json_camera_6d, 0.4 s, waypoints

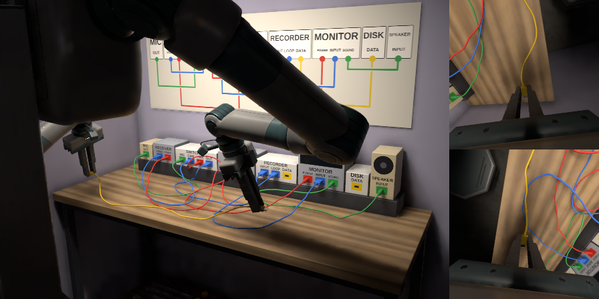R 89 152 1164, 37 87 32, 39 -46 80, 16. L -482 77 1522, -4 82 58, -63 43 -65, 16. Base. Camera 515, -3 -97 -24
{"right": {"position": [0.089, 0.152, 1.164], "rotation": [-0.842, 0.167, 0.513, 0.394, -0.457, 0.797], "gripper": 0.016}, "left": {"position": [-0.482, 0.077, 1.522], "rotation": [0.775, 0.389, -0.498, -0.631, 0.429, -0.647], "gripper": 0.016}, "base": [0.000, 0.000, 0.000]}

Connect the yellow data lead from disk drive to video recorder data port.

{"right": {"position": [0.153, 0.116, 1.175], "rotation": [-0.940, 0.238, 0.246, 0.104, -0.486, 0.868], "gripper": 0.000}, "left": {"position": [-0.332, 0.040, 1.476], "rotation": [0.570, 0.434, -0.698, -0.816, 0.396, -0.421], "gripper": 0.000}, "base": [0.000, 0.000, 0.000]}
